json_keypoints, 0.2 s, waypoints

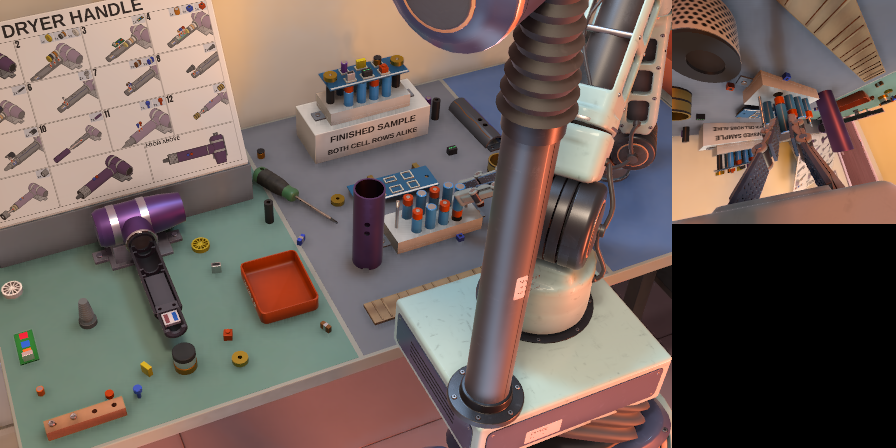R 368 -106 92, 53 63 -57, -76 64 0, 16. Base. Camera -633 562 1125, 67 -29 -68, -39 -92 0
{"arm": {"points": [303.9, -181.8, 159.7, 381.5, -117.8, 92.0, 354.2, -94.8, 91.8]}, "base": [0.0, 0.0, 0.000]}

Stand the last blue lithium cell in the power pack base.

{"arm": {"points": [303.9, -181.8, 158.3, 375.5, -112.7, 90.5, 360.2, -99.8, 90.4]}, "base": [-0.1, 0.0, 0.000]}
